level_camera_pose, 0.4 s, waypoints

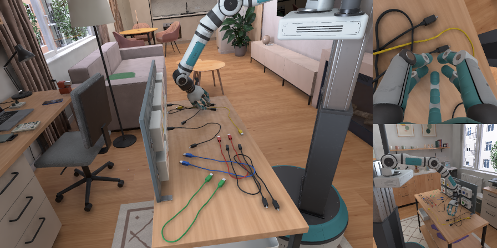R 60 558 1225, 49 81 32, 31 18 -93, 25, tips 0 -20 147, 20 -6 147, 12 17 147, -12 17 147, -19 -6 147. Base. Camera 1410, -4 48 87, 100 9 0
R515640556549581532531518407025t500500500i500500500m500500500r500500500l500500500 B500500500

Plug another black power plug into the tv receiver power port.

R522645562555581521510518402025
